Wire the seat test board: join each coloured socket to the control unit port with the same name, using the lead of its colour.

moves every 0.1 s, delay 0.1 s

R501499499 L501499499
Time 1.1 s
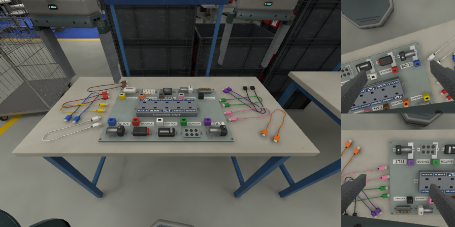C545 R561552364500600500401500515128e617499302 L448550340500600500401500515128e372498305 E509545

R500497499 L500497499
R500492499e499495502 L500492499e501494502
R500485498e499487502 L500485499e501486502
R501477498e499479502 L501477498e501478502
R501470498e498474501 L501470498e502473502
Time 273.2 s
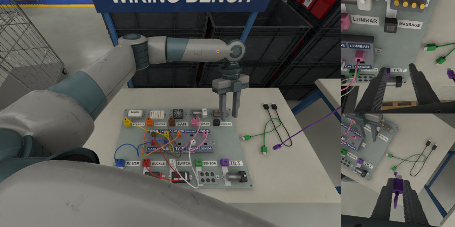C557 R610546324500600501593500538019e649499250 L564630330514585449596500527045e470571361 E519557

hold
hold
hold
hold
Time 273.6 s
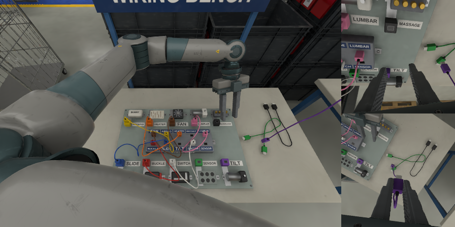C557 R610546324500600501593500538019e649499250 L564630330514585449596500526045e470571361 E519557

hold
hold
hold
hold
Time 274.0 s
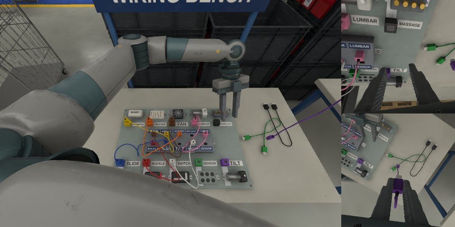C557 R610546324500600501593500538019e649499250 L564630330514585449596500526045e470571361 E519557

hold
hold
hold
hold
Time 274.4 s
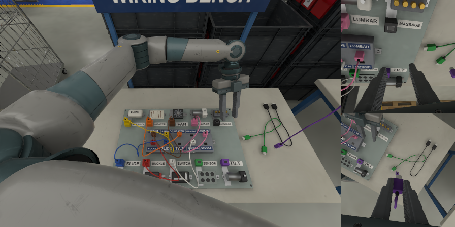C557 R610546324500600501593500538019e649499250 L564630330514585449596500526045e470571361 E519557

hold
R496489499
R494479500
R491470500
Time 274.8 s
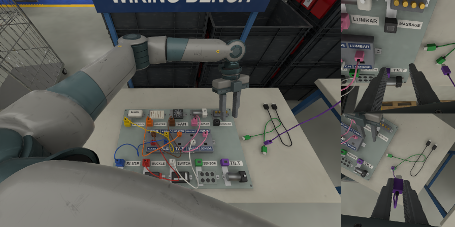C557 R610546324500600501593500538019e648499250 L564630330514585449596500526045e470571361 E519557

R488467500e486481508
R486466501
R483466501
R479473502
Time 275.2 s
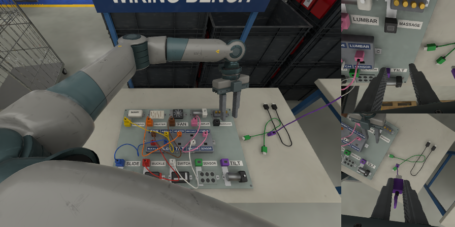C557 R607536324499600501593500538019e645494252 L564630330514585449596500526045e469571361 E519557

R474481503
R470489504
R468495504
R465498504
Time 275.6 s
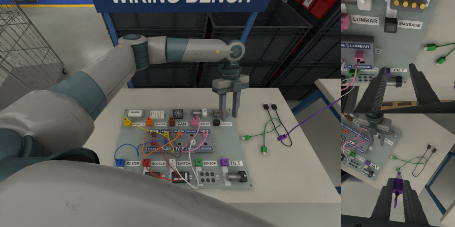C557 R600530325500600501593500538019e640489255 L564630330514585449596500526045e470572361 E519557

R463499504e483489516
R462499504
R461499504
R459499505
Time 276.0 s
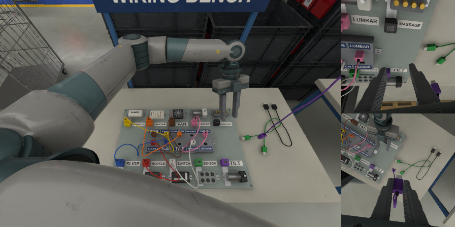C557 R589529327500600501592500538019e636485259 L564630330514585449596500526045e470571361 E519557

R459499505
R460499505
R461499505
R463499504
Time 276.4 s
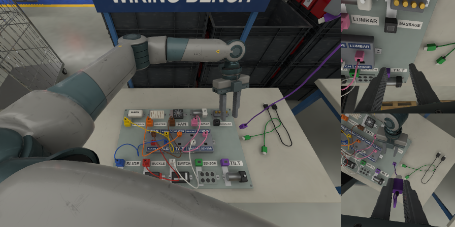C557 R577529329500600501593500538019e630482264 L564630330514585449596500526045e470571361 E519557

R467501504e480492516
R472513503e486497515
R477527502e493503515
R482539501e500510515
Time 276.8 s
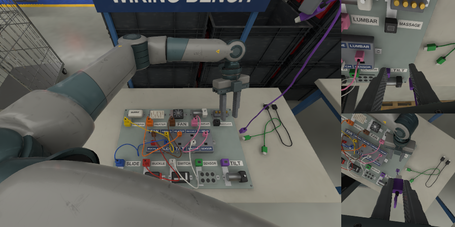C557 R568529330500600501593500538019e624479269 L564630330514585449596500526045e470571361 E519557

R488545500e503514515
R492545500
R495543499 L500499501
R497539498 L503499511
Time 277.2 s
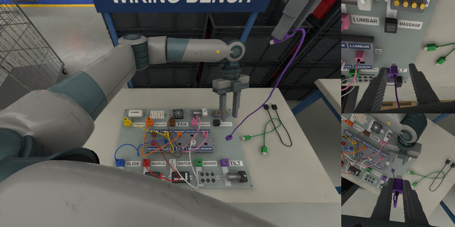C557 R563544331500600500592500538019e624483273 L564630330514585449596500527045e470572361 E519557

R498535498 L505499518
R499529499 L502499508
R499523499 L496499491
R499515499 L494499484
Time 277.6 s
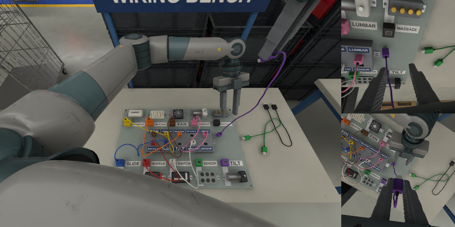C557 R562555331500600501593500538019e627487275 L566630333514585449596500526045e471571360 E519557

hold
hold
hold
hold
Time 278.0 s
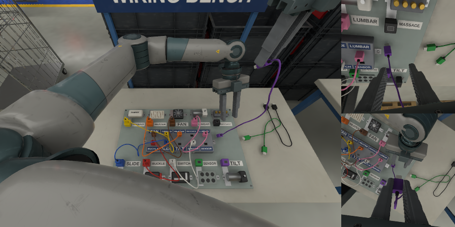C557 R562559331500600501592500538019e628489276 L565630330514585449596500527045e470571361 E519557

hold
hold
hold
hold
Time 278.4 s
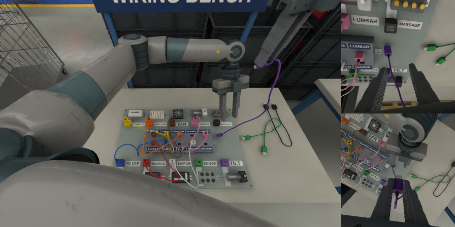C558 R562559331500600501593500538019e628489276 L564630330514585449596500527045e470571361 E519557

L496505497503501501500
L493513494505501502500
L489524490509501504500
L487532488513501506500
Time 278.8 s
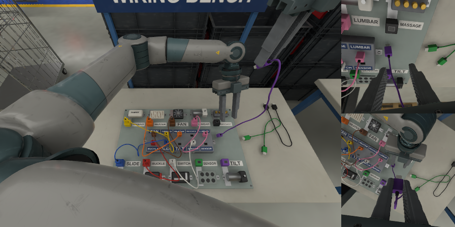C557 R562559331500600501593500538019e628489276 L564631329513586451597500526045e470571361 E519557

L488538486515501507500
L490540485515501507500
L494540485512501505500
L497536487508500503500
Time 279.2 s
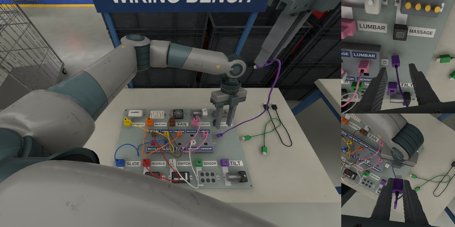C557 R562559331500600501593500538019e628489276 L560643325506593463597503525045e472572360 E519557

L498530490
L499522493
L499513495
L499506497
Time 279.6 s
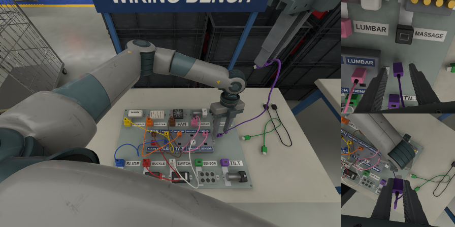C557 R562559331500600501592500538019e628489276 L560653322504595470597504525045e475576358 E519557

hold
L499500499500500500460
L499499499500500500460
L499499499500500500476
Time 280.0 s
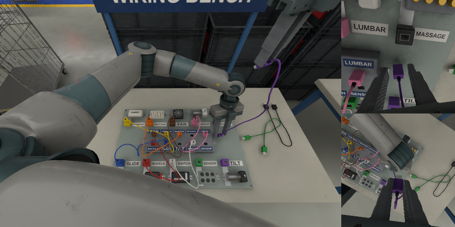C557 R562559331500600501593500538019e628489276 L560655321504595470597504525024e475577358 E519557

hold
hold
hold
L498488499
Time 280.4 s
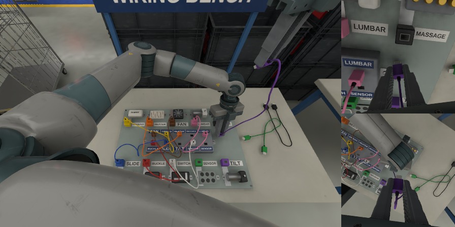C557 R562559331500600501593500538019e628489276 L560655321504595470597504525019e475577358 E519557

R499500497499501500500 L496476499
R501504489498502499500 L495457499498502499500
R505511478495503498500e504501496 L493444498497504499500
R510520462492505497500 L491434498496505498500
